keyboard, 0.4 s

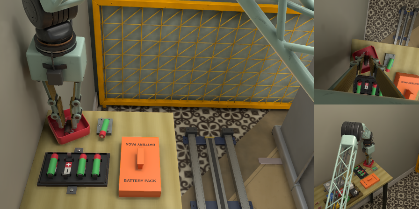R -202 671 644, -1 100 0, 100 1 3, 23. Camera 711, 4 68 73, 100 -6 0

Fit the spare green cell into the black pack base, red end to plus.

> d48 r30 s6 e3 l1
